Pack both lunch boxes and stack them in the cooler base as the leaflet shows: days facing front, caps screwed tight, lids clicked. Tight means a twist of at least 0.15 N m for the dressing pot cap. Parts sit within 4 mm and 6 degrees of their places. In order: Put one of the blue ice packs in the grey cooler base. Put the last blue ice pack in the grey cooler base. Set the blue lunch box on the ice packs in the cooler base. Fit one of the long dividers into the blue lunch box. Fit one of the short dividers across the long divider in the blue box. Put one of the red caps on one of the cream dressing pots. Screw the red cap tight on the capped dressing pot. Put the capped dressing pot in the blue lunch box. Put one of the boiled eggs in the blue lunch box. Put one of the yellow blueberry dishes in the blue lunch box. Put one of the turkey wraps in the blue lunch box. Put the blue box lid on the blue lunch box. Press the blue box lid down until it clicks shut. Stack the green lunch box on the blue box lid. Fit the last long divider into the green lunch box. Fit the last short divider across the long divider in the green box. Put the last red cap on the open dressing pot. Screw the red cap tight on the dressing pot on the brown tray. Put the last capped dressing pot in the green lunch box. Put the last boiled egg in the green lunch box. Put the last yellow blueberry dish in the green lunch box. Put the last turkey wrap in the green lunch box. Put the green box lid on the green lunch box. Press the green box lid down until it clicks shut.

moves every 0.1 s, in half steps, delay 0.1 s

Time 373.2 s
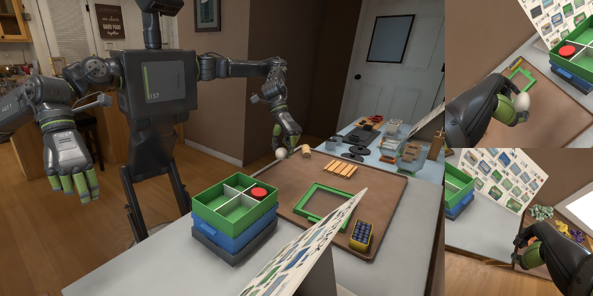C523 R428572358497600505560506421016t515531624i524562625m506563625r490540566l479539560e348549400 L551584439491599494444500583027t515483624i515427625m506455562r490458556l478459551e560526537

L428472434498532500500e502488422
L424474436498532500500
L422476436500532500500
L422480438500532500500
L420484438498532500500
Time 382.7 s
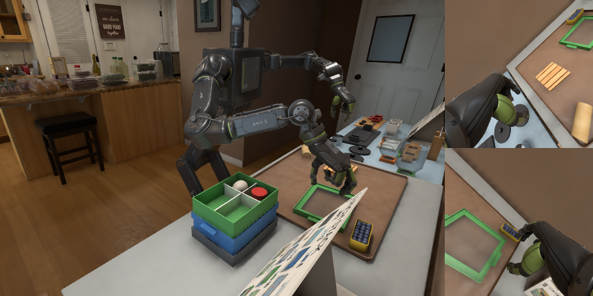C523 R576590392498600502584503446061t515509624i524584625m506584625r490540566l479539560e486561426 L637576524494600498439498579029t515484624i515423625m506456574r490460566l478461560e622523621

R549540455 L540484587506476498500
R547538457 L542484587504476500500
R543534461496500496500 L540486585504478500500
R535528467 L534488575504482500500
R527520475 L526490561504484500500
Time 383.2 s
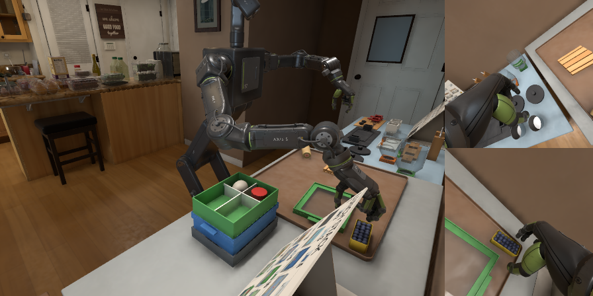C523 R590601380500600500584500446061t515509624i524584625m506584625r490540566l479539560e503563429 L648573548495600500423496563029t515484624i515423625m506456574r490460566l478461560e611522637

R519514481 L517492541504488500500
R510510488 L509494524502494498500
R504504494 L504496512
hold
hold
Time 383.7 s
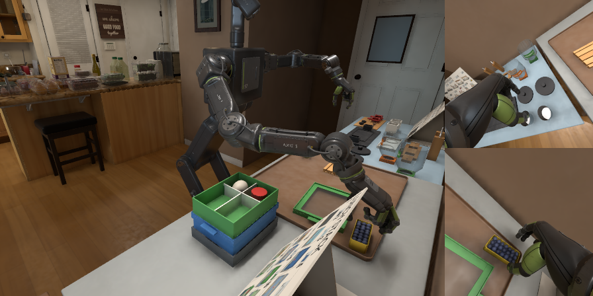C523 R595606376501600499584499446061t515509624i524584625m506584625r490540566l479539560e510561430 L653571558495600502417495556029t515484624i515423625m506456574r490460566l478461560e607522642

hold
hold
hold
L498498498
R500496500 L496498496
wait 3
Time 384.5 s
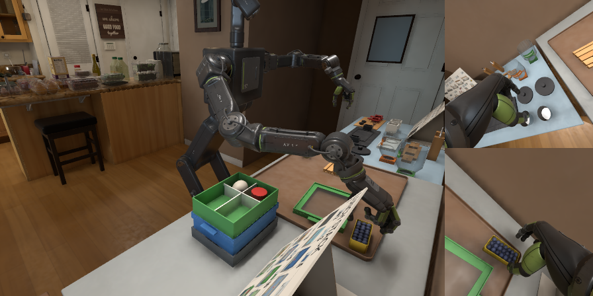C523 R595605375501600499584499446061t515509624i524584625m506584625r490540566l479539560e511561430 L653571557495600502417495556029t515484624i515423625m506456574r490460566l478461560e607522642

R492514496500504500500t500505500i500498500m500499500
R488532492500508500500t500510500i499496500m500497500r500500498l500500498
R488544492500508500500t500504500i500499500m500499500r499500500l500500499
R490542494500506500500t500499500i500499500m500499500r500500501l501500500
R494532498500504500500r500500501l500500501
